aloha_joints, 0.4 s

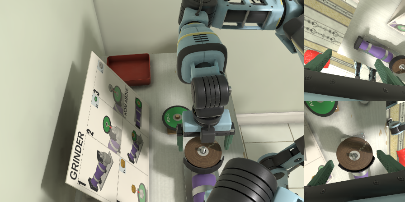R joints 132 14 -92 96 -81 89 5, 476 -6 137, 1 0 -100, -97 23 -1, 110. L joints 141 45 -88 88 104 -106 46, 545 273 256, 0 0 -100, 0 -100 0, 110. Torso joints 337. Base. Camera 668 417 840, -10 -66 -75, -97 23 -7
[2.461, 0.778, -1.536, 1.542, 1.808, -1.843, 0.802, 1.00, 2.302, 0.251, -1.613, 1.680, -1.408, 1.553, 0.082, 1.00, 0.337, 0.000, 0.000, 0.000]

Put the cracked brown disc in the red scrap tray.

[2.461, 0.778, -1.536, 1.542, 1.808, -1.843, 0.803, 1.00, 2.266, 0.254, -1.637, 1.696, -1.446, 1.521, 0.094, 1.00, 0.337, 0.000, 0.000, 0.000]
